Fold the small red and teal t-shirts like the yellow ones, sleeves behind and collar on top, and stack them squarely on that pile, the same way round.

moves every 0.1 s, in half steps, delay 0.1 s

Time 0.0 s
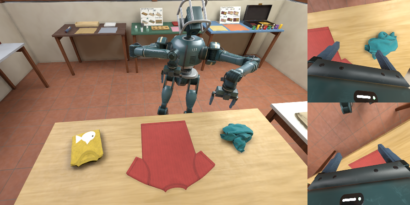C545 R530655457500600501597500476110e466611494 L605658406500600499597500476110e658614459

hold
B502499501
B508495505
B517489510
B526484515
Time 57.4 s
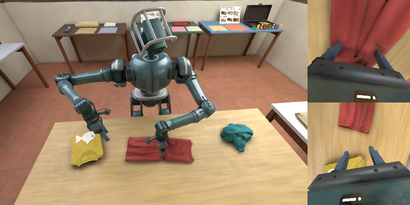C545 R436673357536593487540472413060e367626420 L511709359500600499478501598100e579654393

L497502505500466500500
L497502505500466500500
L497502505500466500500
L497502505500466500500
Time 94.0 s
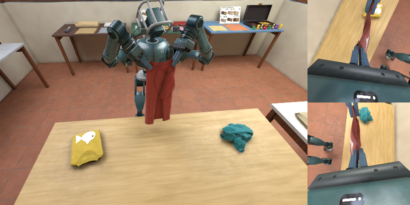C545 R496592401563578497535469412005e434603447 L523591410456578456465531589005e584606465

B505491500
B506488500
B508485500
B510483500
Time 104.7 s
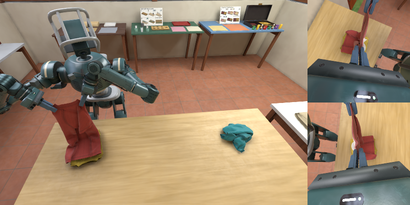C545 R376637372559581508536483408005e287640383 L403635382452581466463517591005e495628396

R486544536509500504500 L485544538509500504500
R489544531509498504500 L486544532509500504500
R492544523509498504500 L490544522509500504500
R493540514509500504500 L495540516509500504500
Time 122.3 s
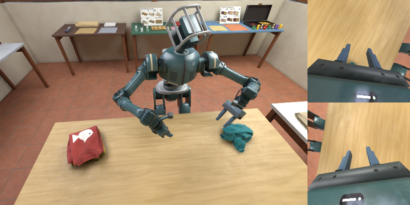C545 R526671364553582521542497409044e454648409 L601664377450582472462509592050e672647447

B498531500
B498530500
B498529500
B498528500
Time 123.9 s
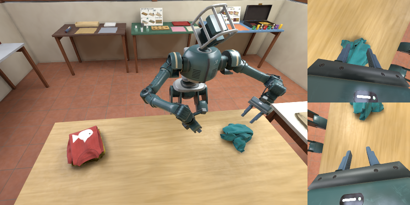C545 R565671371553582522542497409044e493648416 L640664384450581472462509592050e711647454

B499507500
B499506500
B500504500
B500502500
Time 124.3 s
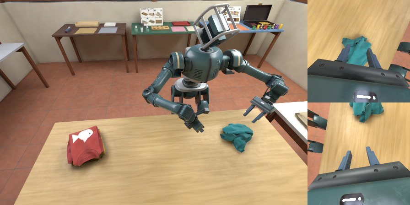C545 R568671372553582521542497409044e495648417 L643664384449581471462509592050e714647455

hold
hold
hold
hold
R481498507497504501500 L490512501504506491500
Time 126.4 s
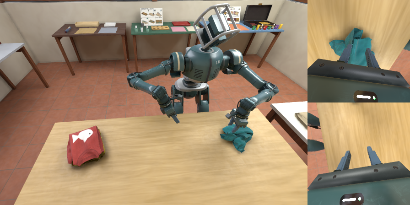C545 R535666384552585491513482402050e466640448 L626688384500600500499500600043e686646428

hold
L500504500
L500518500
L501534503
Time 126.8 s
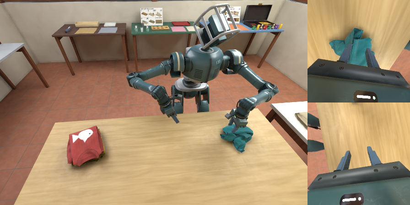C545 R535666384552585491513482402050e466640448 L626688384500600500499500600043e686646428

L501540503
L499540502
L500534500
L500530500
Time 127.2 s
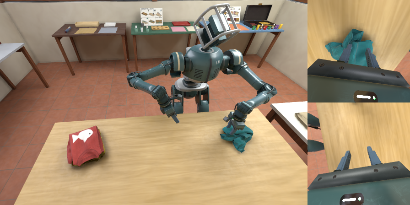C545 R535666384552585492513483402050e466640448 L626697384500600500499500600043e686650429

L500522500
L500514500500500500497
L500506500500500500509
L500502500500500500490
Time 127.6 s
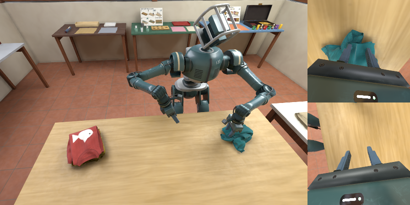C545 R535666384552585491513482402050e466640448 L626701384500600500499500600040e686652430

L500500500500500500495
hold
L500500500500500500494
hold
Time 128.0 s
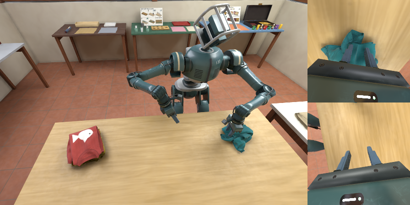C545 R535666384552585492513483402050e466640448 L626701384500600500499500600034e686652430

L499500497500500500494
L501500496
L501500496500500500494
hold
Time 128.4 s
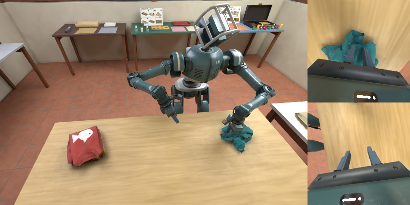C545 R535666384552585492513483402050e466640448 L626701384500600500499500600019e685652429

L501500496500500500494
hold
L501500496500500500497
hold
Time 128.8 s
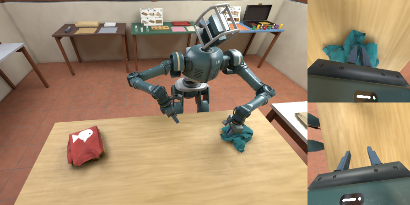C545 R535666384552585492513483402050e466640448 L626701383500600500499500600008e685651429

L501498498500500500497
hold
L501500498
hold
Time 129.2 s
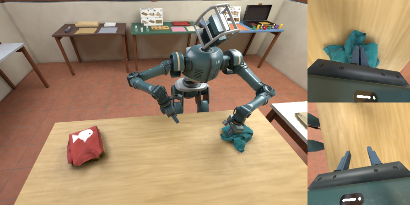C545 R535666384552585492513483402050e466640448 L626701383500600500499500600003e685651429

hold
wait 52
L497492501
L497482501
L496468499
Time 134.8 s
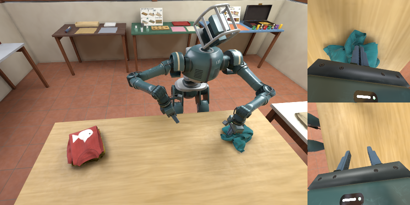C545 R535666384552585492513483402050e466640448 L626700383500600500499500600003e685650429

L494454501
L492438502
L489426502
L488414504e493440486
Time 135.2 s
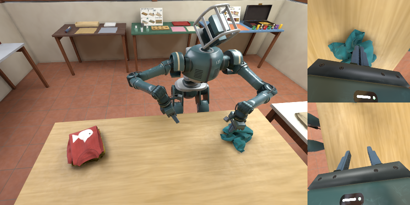C545 R535666384552585492513483402050e466640448 L625691383500600500499500600003e684647427

L489406502e496416488
L490418501e497420491
L492434502e495432497
L492442502e496450499
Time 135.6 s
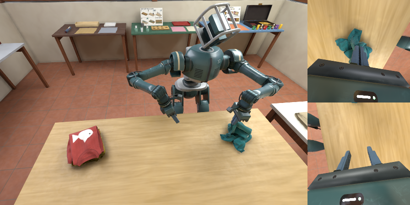C545 R535666384552585492513483402050e466640448 L622671384500600500499500600003e683628425

L492444502e493456500
L494466501e494470501
hold
hold
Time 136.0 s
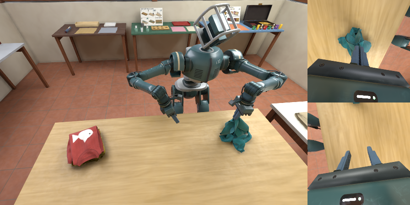C545 R535666384552585492513483402050e466641448 L621661384500600500499500600003e682622425

hold
hold
R500500500
hold
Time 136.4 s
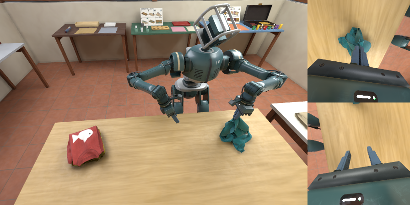C545 R535666384552585491513482402050e466641448 L621661384500600500499500600003e682622425

hold
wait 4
L498470496498498511500
L496440492494496520500
L495428489495496523500
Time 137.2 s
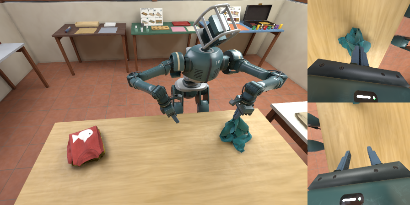C545 R535666383552585492513483402050e466641448 L620657383495600499498501600003e683620426

L492430490495496523500
L489430491495496523500
L489432491495496523500
L488432492495496523500
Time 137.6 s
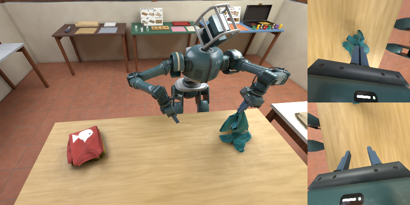C545 R535666384552585492513483402050e466641448 L618641381478597494495505600003e685616428

L488432492496496521500
L488432492496496521500
L487432494495496523500
L486432496495494523500
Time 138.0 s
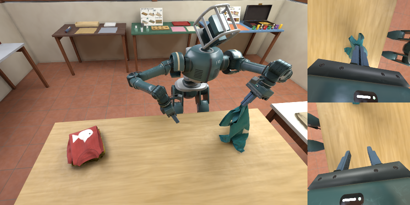C545 R535666384552585492513483402050e466641448 L616626380462592490491507599003e685613429

L485434497495496523500
L483436496494498520500
L483434496494500520500
L482434498494502520500
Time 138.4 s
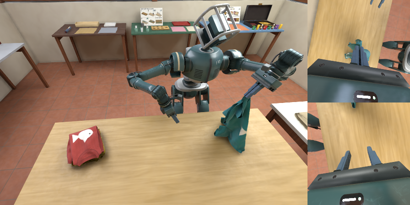C545 R535666384552585492513483402050e466641448 L613611379448584485487509599003e685610429

L481434497492504519500
L479434496493502517500
L479434496495502518500
L478436497494502520500
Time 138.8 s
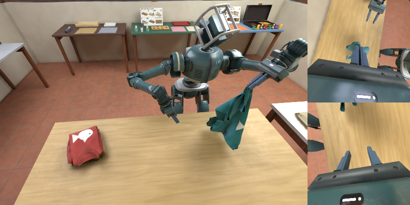C545 R535666384552585492513483402050e466641448 L608597378436575483487512599003e681605429

L478436497494502520500
L476436496493502517500
L476436496493502517500
L473436497494502520500
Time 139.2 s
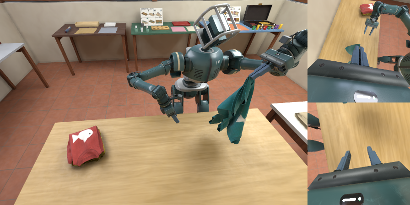C545 R535666384552585492513483402050e466641448 L604584378427566481487514598003e678602428

L474436495494502520500
L473438497494502520500
L473442497493502517500
L485464497495502511500
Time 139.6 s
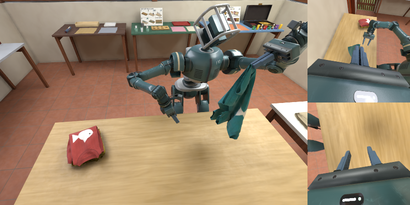C545 R535666384552585492513483402050e466641448 L598569377417552480487517598003e670596429

L494488498
hold
hold
hold
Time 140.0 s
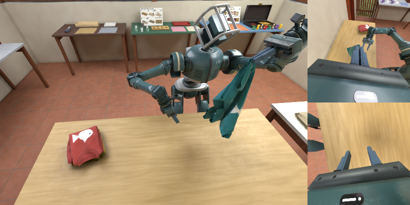C545 R535666384552585492513483402050e466641448 L596566377415549480487518598003e670596429

hold
hold
hold
hold
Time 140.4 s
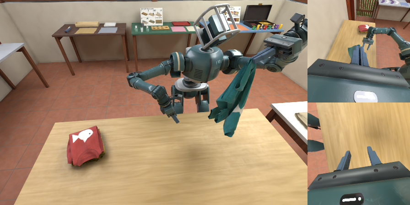C545 R535666384552585492513483402050e466641448 L596566377415549480487518598003e670596429

hold
hold
hold
hold
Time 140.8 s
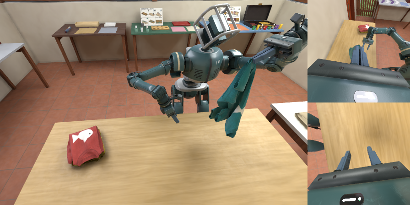C545 R535666384552585492513483402050e466641448 L596566377415549480487518598003e670596429

hold
hold
hold
hold
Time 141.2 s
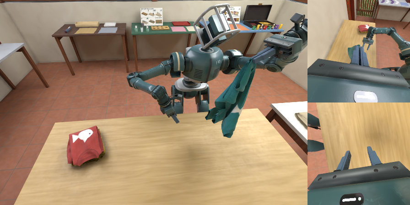C545 R535666384552585492513483402050e466641448 L596566377415549480487518598003e670596429

hold
hold
hold
hold
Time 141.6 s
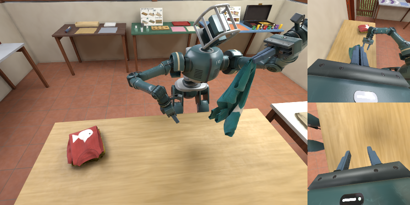C545 R535666384552585492513483402050e466641448 L596566377415549480487518598003e670596429

hold
hold
hold
hold
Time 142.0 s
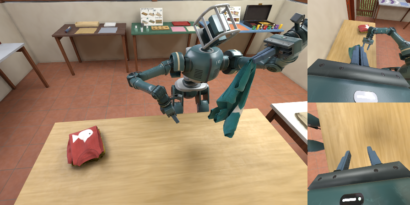C545 R535666384552585492513483402050e466641448 L596566377415549480487518598003e670596429

hold
hold
hold
hold
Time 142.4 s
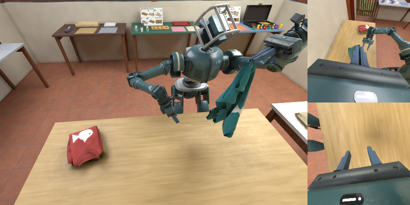C545 R535666384552585492513483402050e466641448 L596566377415549480487518598003e670596429

hold
hold
hold
hold
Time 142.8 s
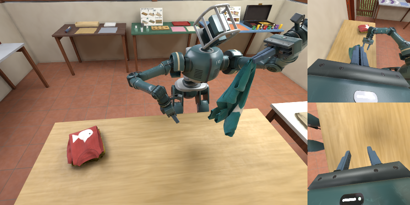C545 R535666384552585492513483402050e466641448 L596566377415549480487518598003e670596429

hold
hold
hold
hold
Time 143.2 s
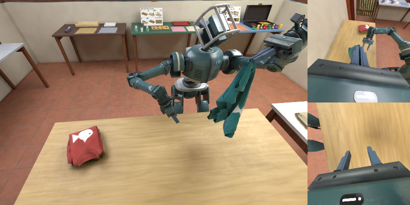C545 R535666384552585492513483402050e466641448 L596566377415549480487518598003e670596429

hold
hold
hold
hold
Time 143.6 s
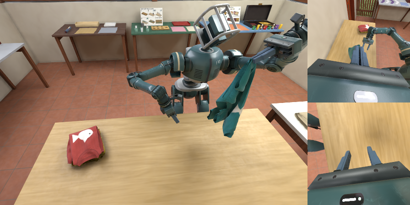C545 R535666384552585492513483402050e466641448 L596566377415549480487518598003e670596429

hold
hold
hold
hold
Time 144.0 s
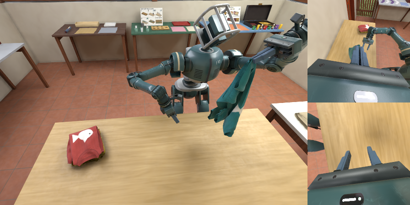C545 R535666384552585492513483402050e466641448 L596566377415549480487518598003e670596429

hold
hold
hold
hold
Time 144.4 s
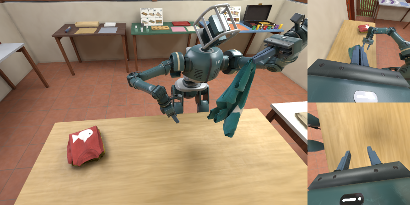C545 R535666384552585492513483402050e466641448 L596566377415549480487518598003e670596429

hold
R500496500
R501480496503498492500
R503464492505496482500
R503456492507496478500
